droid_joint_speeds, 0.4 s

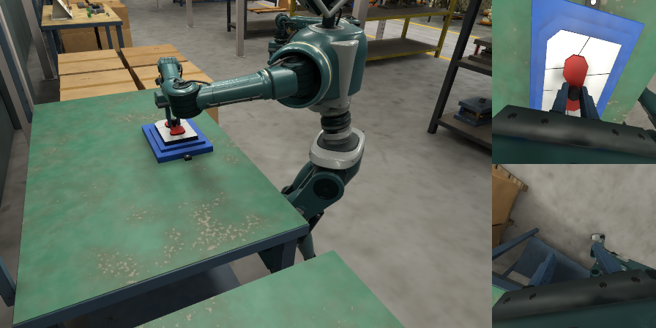R joints 97 95 -92 120 -88 95 -74, 322 -429 138, 0 -1 -100, -99 -16 0, 70. L joints 80 41 -82 91 -98 90 10, 506 196 77, 2 -1 -100, -64 -77 -1, 21. Torso joints 409. Base. Camera -203 1137 632, 34 -77 -54, -91 -41 1

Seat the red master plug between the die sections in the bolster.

[-0.01, 0.00, -0.01, 0.00, -0.01, -0.01, 0.00, 0.36, -0.01, 0.00, -0.04, -0.01, -0.01, -0.05, 0.00, 1.00, 0.003, 0.000, 0.000, 0.000]
